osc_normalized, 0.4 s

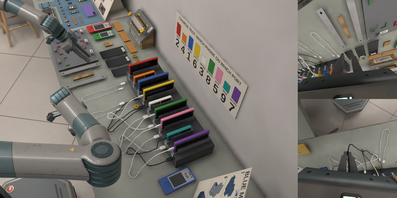R 474 -113 136, 25 -9 -97, 33 94 0, 7. L 587 385 144, 51 -14 -85, 26 97 0, 26. Base. Camera 435 -801 1122, 26 60 -75, 92 -40 0

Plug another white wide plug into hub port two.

[-0.002, 0.002, -0.160, 0.000, 0.000, 0.000, 1.00, 0.001, 0.002, -0.156, 0.000, 0.000, 0.000, 0.60, 0.000, 0.000, 0.000]
